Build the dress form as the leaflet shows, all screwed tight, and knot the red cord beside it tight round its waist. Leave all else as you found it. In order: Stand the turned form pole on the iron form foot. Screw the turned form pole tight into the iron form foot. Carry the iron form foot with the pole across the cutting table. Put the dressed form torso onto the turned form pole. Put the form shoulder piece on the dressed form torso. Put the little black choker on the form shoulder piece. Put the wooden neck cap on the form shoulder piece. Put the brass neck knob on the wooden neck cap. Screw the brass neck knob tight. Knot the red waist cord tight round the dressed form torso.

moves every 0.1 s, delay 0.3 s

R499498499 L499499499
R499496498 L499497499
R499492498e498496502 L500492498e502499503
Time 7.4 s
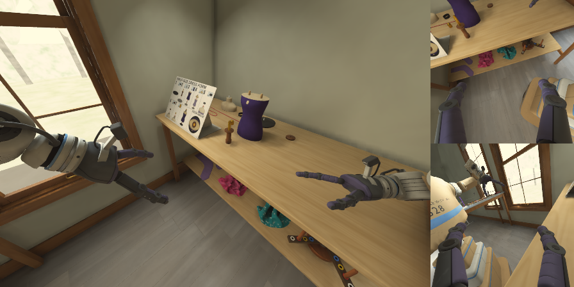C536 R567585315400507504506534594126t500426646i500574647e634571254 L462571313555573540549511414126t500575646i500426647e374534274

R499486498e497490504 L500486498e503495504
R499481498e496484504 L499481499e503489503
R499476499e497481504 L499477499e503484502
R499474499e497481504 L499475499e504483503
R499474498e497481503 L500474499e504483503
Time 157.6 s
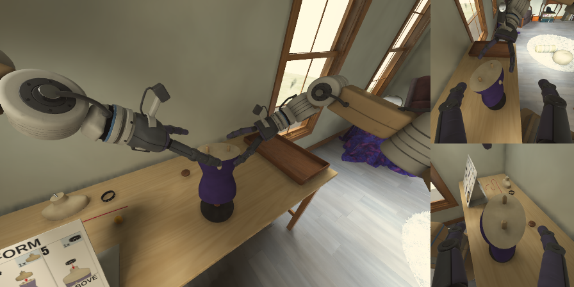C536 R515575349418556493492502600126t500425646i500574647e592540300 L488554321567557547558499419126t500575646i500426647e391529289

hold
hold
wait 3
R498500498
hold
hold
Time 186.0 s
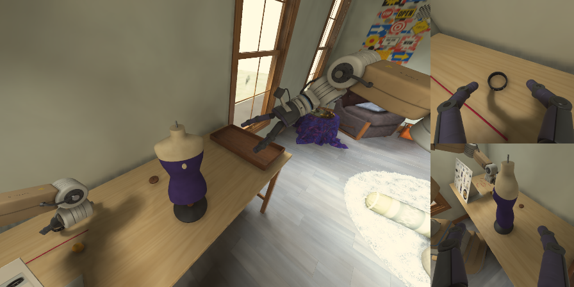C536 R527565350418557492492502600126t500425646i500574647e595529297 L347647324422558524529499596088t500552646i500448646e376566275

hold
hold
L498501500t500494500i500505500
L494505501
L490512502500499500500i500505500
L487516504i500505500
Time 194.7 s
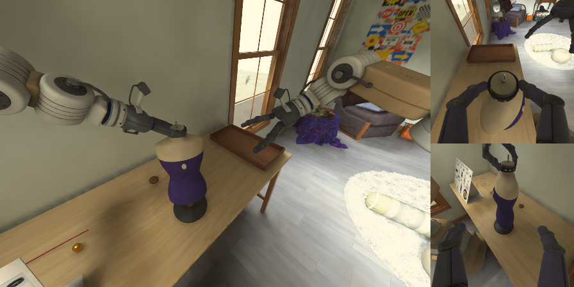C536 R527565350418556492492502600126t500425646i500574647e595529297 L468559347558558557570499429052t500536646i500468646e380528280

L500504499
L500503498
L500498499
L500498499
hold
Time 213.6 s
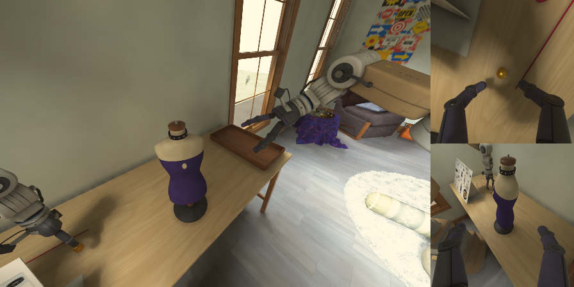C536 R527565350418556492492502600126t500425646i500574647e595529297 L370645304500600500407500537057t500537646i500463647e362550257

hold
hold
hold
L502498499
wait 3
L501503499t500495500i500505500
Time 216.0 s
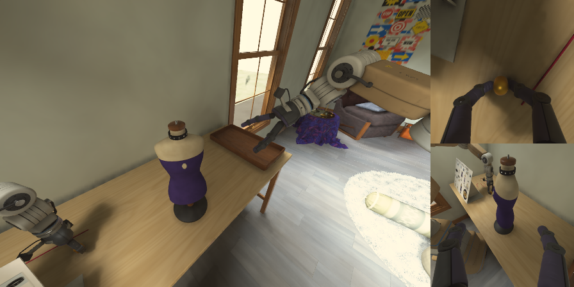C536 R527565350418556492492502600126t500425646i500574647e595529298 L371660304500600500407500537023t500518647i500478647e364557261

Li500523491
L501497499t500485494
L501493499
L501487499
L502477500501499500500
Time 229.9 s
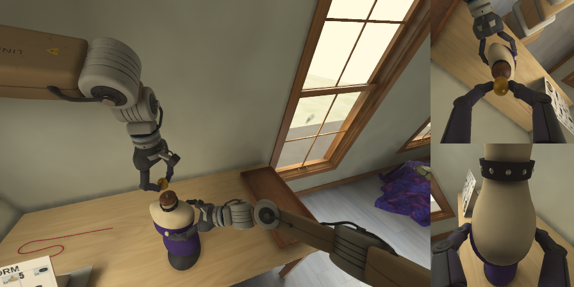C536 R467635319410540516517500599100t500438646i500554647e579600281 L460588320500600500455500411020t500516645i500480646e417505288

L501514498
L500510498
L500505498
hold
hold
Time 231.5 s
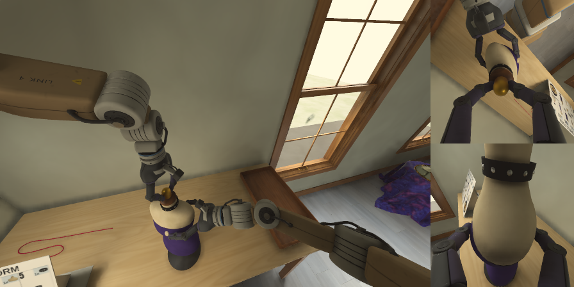C536 R467635319410540516517500598097t500439646i500553647e579600281 L461600320500600501455501411019t500516645i500480646e416511293

hold
L500499498
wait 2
L500499499500503500500
L500499499500512500500
L500499499500530500500
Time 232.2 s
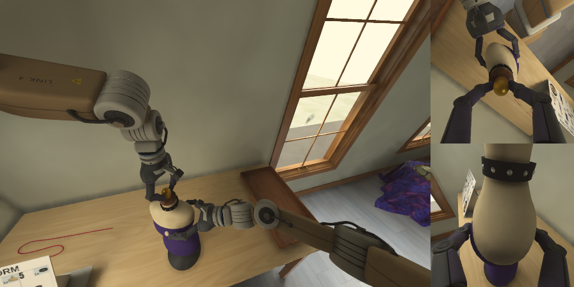C536 R467635319410540516517500598097t500439646i500553647e579600281 L461599320500600500455501411019t500516645i500480646e416511293

L500499499500546500500t500486494i500522491
L500499499500552501500e507492497
L501499499501552501500
L501499500501553500500
L501499500500553500500e507493496
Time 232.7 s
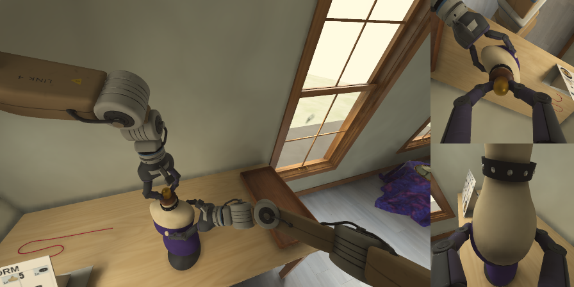C536 R467635319410540516517500598097t500439646i500553647e579600281 L461599320500600500422500437019t500516645i500480646e417510292

L501499500500551500500
L501499499500551500500
L501499499500553500500
L501499499500553501500
L502499498501552501500
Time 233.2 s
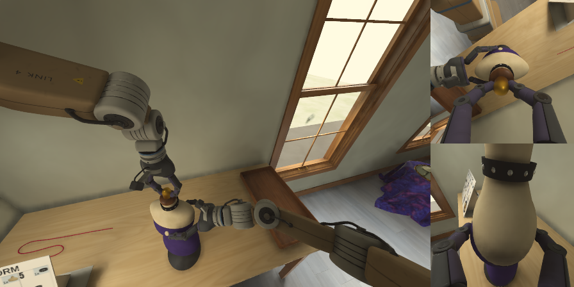C536 R467635319410540516517500598097t500439646i500553647e579600281 L461599320500600500405500530019t500516645i500480646e419506290

L502499498501552500500
L501499498500552500500e501502502
L501499498500551500500
L501499498500552500500e500503502
L501499498500553500500
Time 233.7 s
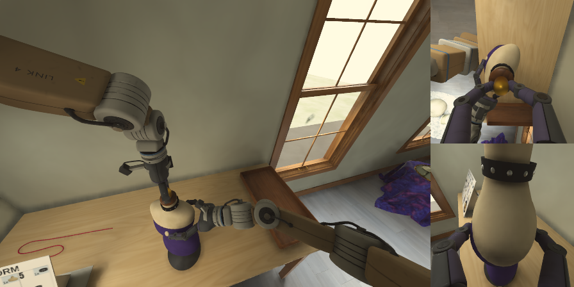C536 R467635319410540516517500598097t500439646i500553647e579600281 L462599320500600501475499597019t500516645i500480646e422502288

L501499498500553500500e502501501
L500498497501552500500e501501501
L500499497501553500500
L500499497500552500500e501501501
L500498497500553501500
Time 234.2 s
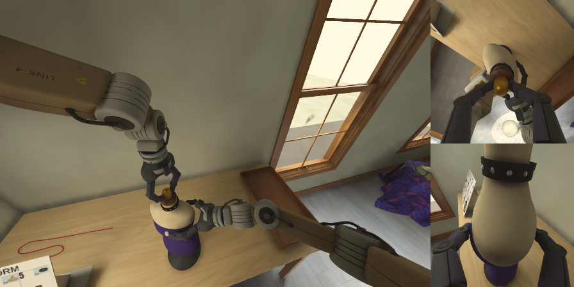C536 R467635319410540516517500598097t500439646i500553647e579600281 L462599320500600500566500575019t500516645i500480646e422503288

L499499498501552500500e499503502
L499499498500552500500
L499498498500552500500e500502502
L499498498500552500500
L499499498500545500500
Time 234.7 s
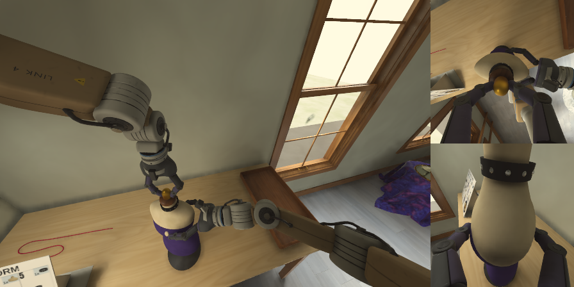C536 R467635319410540516517500598097t500439646i500553647e579600281 L462600320500600501599500484019t500516645i500480646e422503288

L500498498500526500500
hold
hold
L500499499t500487495i500519493
L500499499501498500500t500494498i500509497
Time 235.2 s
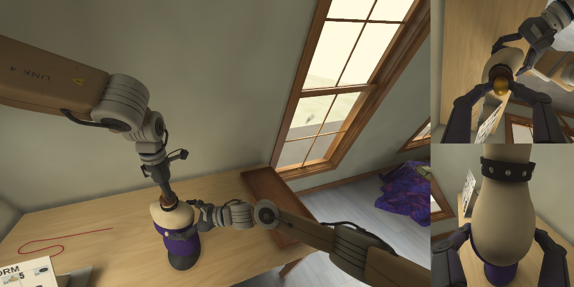C536 R467635319410540516517500599097t500439646i500553647e579600281 L461600319500600500556500417019t500516645i500480646e422502287

L500498500501496500500t500501500i500499500
L500498500500491500500t500503500i500498500
L500499500500474500500t500504500i500496500
L500499500500458500500i500496500
L500499499500451500500i500498500
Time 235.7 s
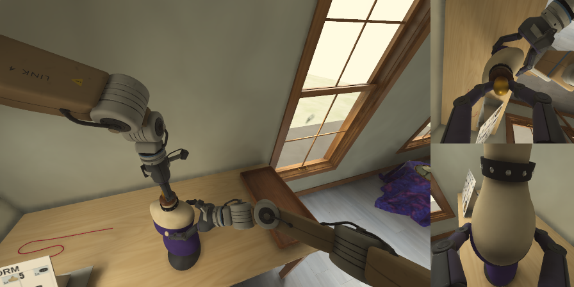C536 R467635319410540516517500598097t500439646i500553647e579600281 L461600320500600501558500419021t500517646i500480646e422502287

L500499498500450500500i500501500
L500498498500450500500i500501500
L500499498500449500500t500503500
L500499499500449500500i500499500
L501499499500449500500t500503500
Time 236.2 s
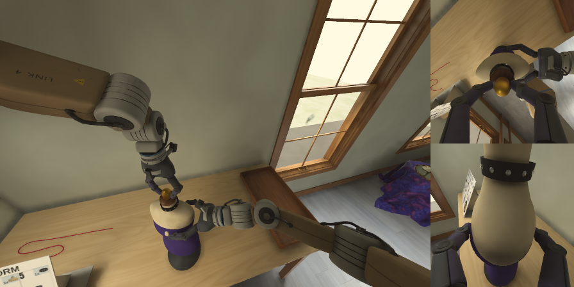C536 R467635319410540516517500599097t500439646i500553647e579600281 L461600320500600500598500480029t500522646i500476646e420505289

L501499498500449500500t500502500i500498501
L500499498500449500500e499507503
L500498498500449500500
L500498498500449500500
L500499498500449500500e500506504
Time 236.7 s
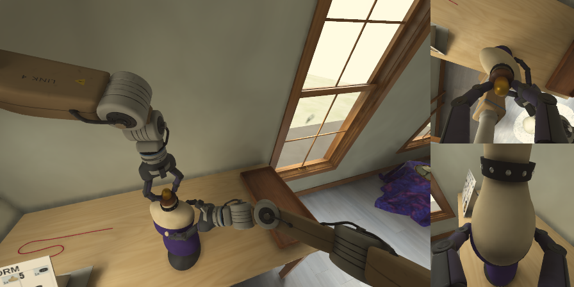C536 R467635319410540516517500599097t500439646i500553647e579600281 L461600320500600500572500569032t500525646i500476646e418510292

L500499499500449500500e502500501
L501499499500449500500
L501499498500449500500e502501501
L500499498500449500500e501498499
L500499499500450500500
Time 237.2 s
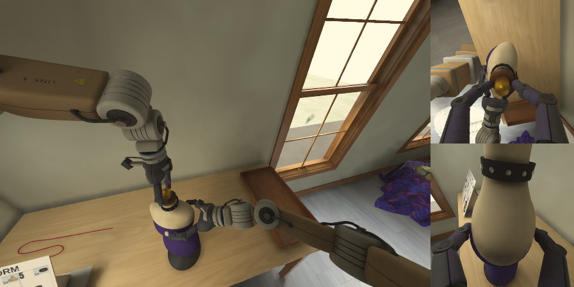C536 R467635319410540516517500599097t500439646i500553647e579600281 L461599320500600500484500599034t500525646i500475647e417512293

L500499499500450500500e501501501
L500499498500450499500
L501498498501449500500e500502501
L500499498500449500500e503498499
L500498498500449500500
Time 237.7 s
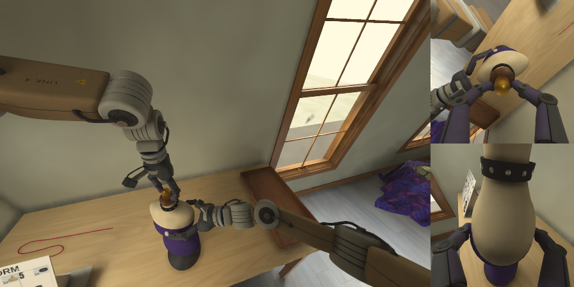C536 R467635319410540516517500599097t500439646i500553647e579600281 L461600320500600500410500543034t500525646i500475647e417512293

L501498499500450500500e501501501
L501499499500449499500e502499500
L500499499500452499500
L500499498500471500500
hold
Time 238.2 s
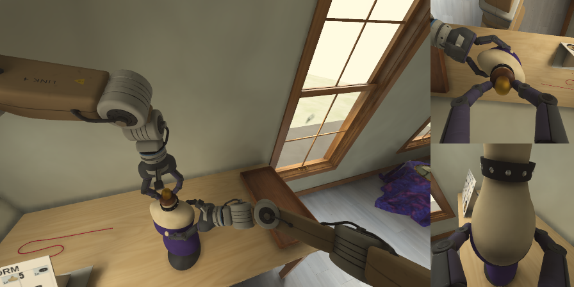C536 R467635319410540516517500599097t500439646i500553647e579600281 L461599320500600500413500450034t500525646i500475647e417512293

hold
hold
Lt500495500i500505500
L500498497
L500499497500501500500i500506500
Lt500495500i500506500
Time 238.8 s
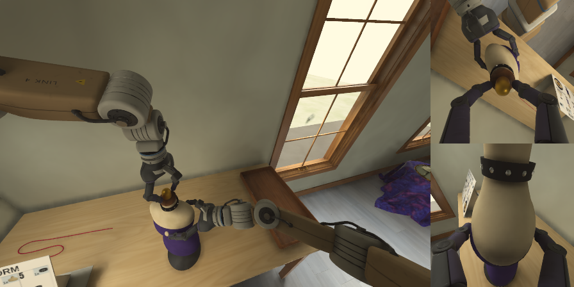C536 R467635319410540516517500599097t500439646i500553647e579600281 L461600320500600500444500417034t500525646i500475647e416513294

L501499498500504500500i500506500
L501498498500510500500t500498499i500505498
L500499499500526500500t500493497i500513495
L500499499500542500500t500487495i500521491e504493497
L500498498500549500500t500485494i500521490
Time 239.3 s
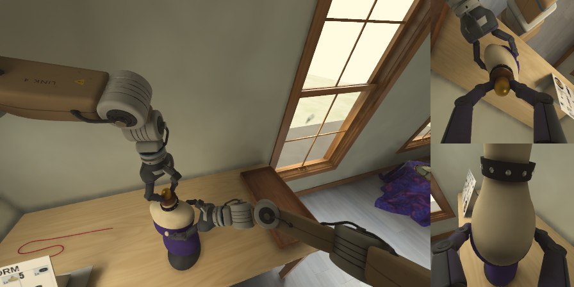C536 R467635319410540516517500599097t500439646i500553647e579600281 L462599320500600500442500419023t500520646i500480647e416513294

L500498498501551500500t500484494i500522491
L501498498501550500500
L501498498500551500500e506492496
L500498499500551501500
L500498499500551501500
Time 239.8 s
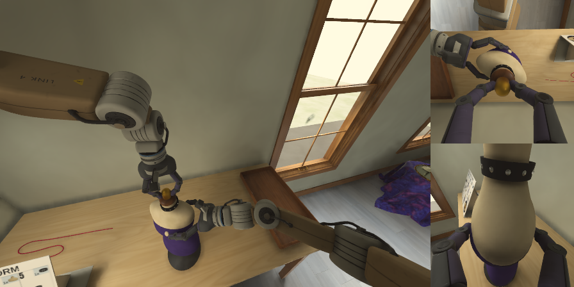C536 R467635319410540516517500598097t500439646i500553647e579600281 L461600320500600500402500480019t500519645i500483646e417510292

L501498498500551500500
L501498498500551500500e506493496
L500498498500550500500
L500498498500551500500
L500498499501550500500
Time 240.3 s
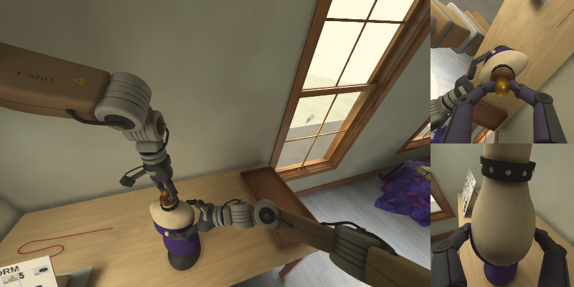C536 R467635319410540516517500598097t500439646i500553647e579600281 L462600320500600500428500569019t500518646i500483646e420506290

L500499499501551500500e503499499
L500498498500551500500e501502502
L500498498500551500500
L500498499500550500500e502500501
L500498499501550501500e501503502
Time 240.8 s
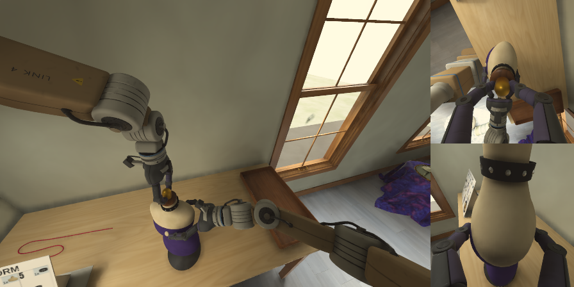C536 R467635319410540516517500598097t500439646i500553647e579600281 L461600320500600501515499599019t500518645i500482646e422503288

L501498499501551500500
L501498498500551500500e501502501
L500498498500551500500
L500498499500551500500e501501501
L500498498500551500500
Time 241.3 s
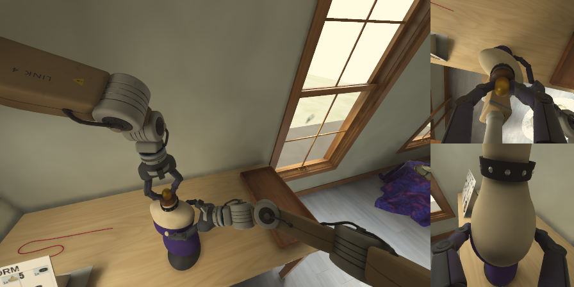C536 R467635319410540516517500598097t500439646i500553647e579600281 L461600320500600501590500544019t500518645i500482646e422503288

L500498498500551500500e502500500
L500498498501551500500e500502502
L501498499500547500500
L500498499500529500500
hold
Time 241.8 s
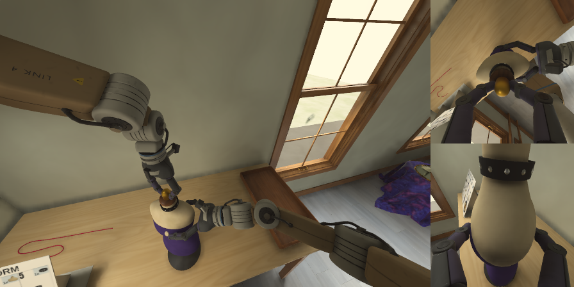C536 R467635319410540516517500598097t500439646i500553647e579600281 L461599319500600500587500451019t500518645i500482646e422502287

hold
L500498498500500500500
Lt500489496i500517494
Lt500496499i500506498
L501499499500498500500t500501500i500499500
L501499499500496500500t500503500i500497500
L500498498500491500500t500505500i500495500
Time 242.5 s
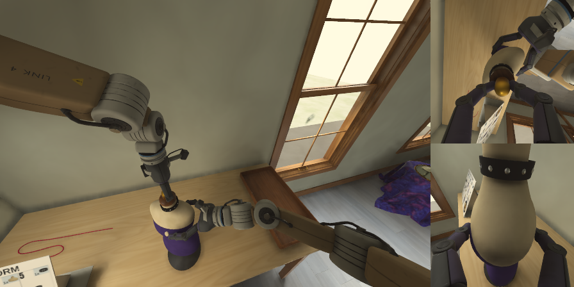C536 R467635319410540516517500598097t500439646i500553647e579600281 L461600319500600501557500418019t500518646i500482646e422502287

L500498498500474500500t500506500i500494500
L500499498500458500500t500504500
L500499499500451500500i500497500
L500499499500449500500i500499500
L500499498500449500500
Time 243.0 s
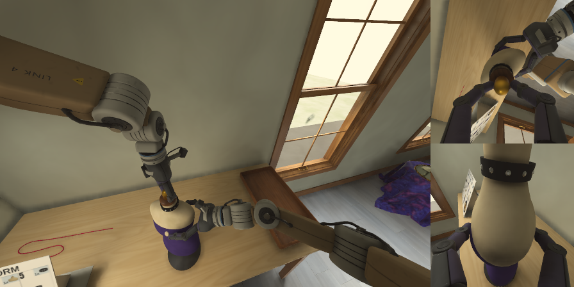C536 R467635319410540516517500599097t500439646i500553647e579600281 L461600320500600500573500431030t500524646i500477647e421503288

L500499498500449500500
L501499499500449500500
L501499499500448500500e499507504
L500499498501449500500
L500498498501450500500
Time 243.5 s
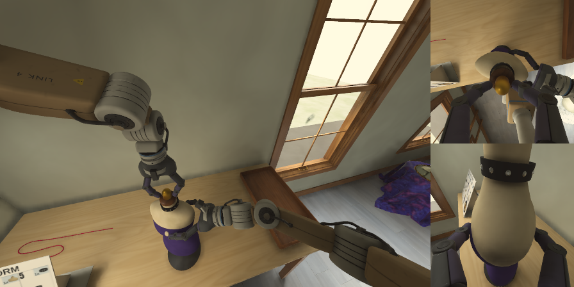C536 R467635319410540516517500599097t500439646i500553647e579600281 L461600320500600500598500519034t500525646i500475647e419508291

L500498498500450500500
L500499498500448500500
L500499499500448500500e501502501
L501499499500449499500e502499500
L501499498500450500500
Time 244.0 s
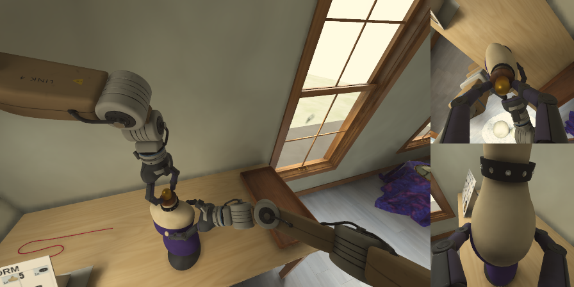C536 R467635319410540516517500599097t500439646i500553647e579600281 L461599320500600501540499592034t500525646i500475647e417511293

L500499498500449500500e502500500
L500499498500448500500
L500498498500449499500e501502501
L500499499500450499500e501498500
L500499499500449500500
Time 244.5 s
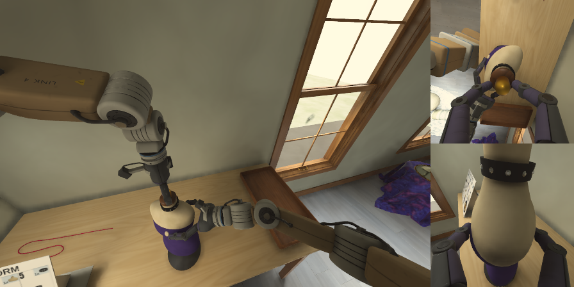C536 R467635319410540516517500599097t500439646i500553647e579600281 L461600320500600501446499584034t500525646i500475647e417512293

L501499498500448500500e502501501
L501499498500449499500e501500500
L500498498500449499500
L500498498500450500500e502500500
L500499499500449500500
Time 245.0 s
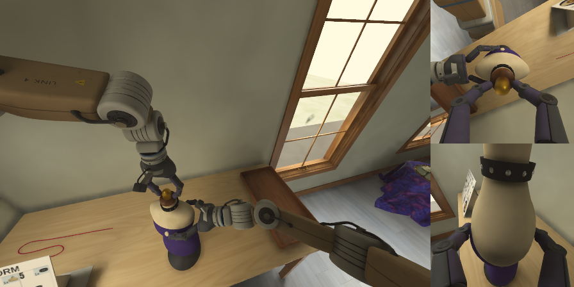C536 R467635319410540516517500599097t500439646i500553647e579600281 L462600320500600500400500504034t500525646i500475647e417512293

L500499499500453500500e501503502
L500499498500471500500
L500499498500490500500
hold
hold
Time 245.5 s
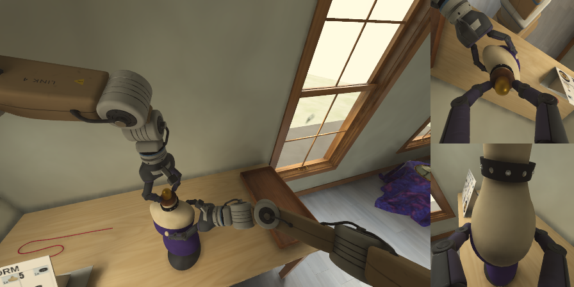C536 R467635319410540516517500599097t500439646i500553647e579600281 L461599320500600500439500421034t500525646i500475647e416513293

L501498499t500495500i500506500
L501498499500501500500
hold
L501499498500501500500t500495500i500506500
L501499498501504500500t500499500i500501499
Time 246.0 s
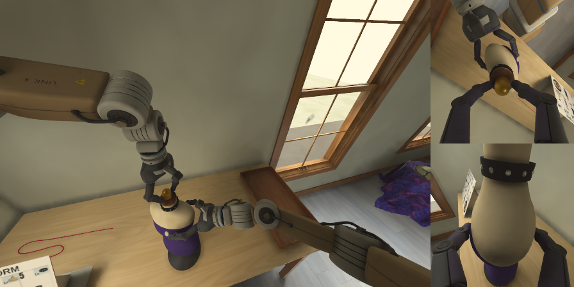C536 R467635319410540516517500599097t500439646i500553647e579600281 L462600320500600500446500416030t500523646i500477647e417513294

L500499498501510500500t500495498i500509497
L500499498500526500500t500489496i500518493
L500499499500542500500t500485494i500523490
L500499499500549500500e505493497
L500498498500551500500t500484494i500521491
